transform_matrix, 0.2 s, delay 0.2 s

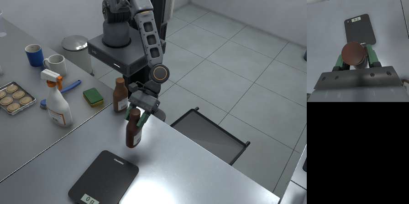R 454 483 181, 80 10 -60, 11 -99 -1, 44. Camera 909 873 867, -59 -41 -70, -63 77 8
matrix: 0.594 0.114 0.796 0.454 0.057 -0.993 0.100 0.483 0.802 -0.014 -0.597 0.181; gripper: 0.044

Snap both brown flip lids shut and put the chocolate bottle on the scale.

matrix: 0.554 0.367 0.748 0.556 0.207 -0.930 0.303 0.495 0.806 -0.013 -0.591 0.179; gripper: 0.034
